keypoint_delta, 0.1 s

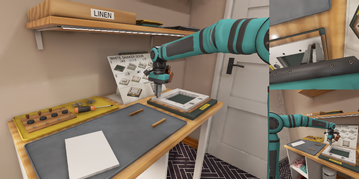R 136 290 844, 0 100 0, -70 0 72, 11. Base. Camera 352, 0 30 95, 100 -1 0

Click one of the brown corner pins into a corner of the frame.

R500508500493501508508501492 B500500500
